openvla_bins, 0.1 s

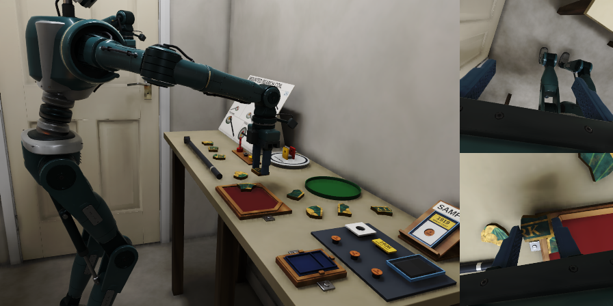R 89 43 1034, -5 96 29, 41 28 -87, 44. L -460 -384 1591, -4 95 30, 57 27 -78, 110. Base. Camera 392, 5 -96 -29

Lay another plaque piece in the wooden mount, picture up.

123 134 107 128 130 128 89 128 128 128 128 128 128 255 128 128 128
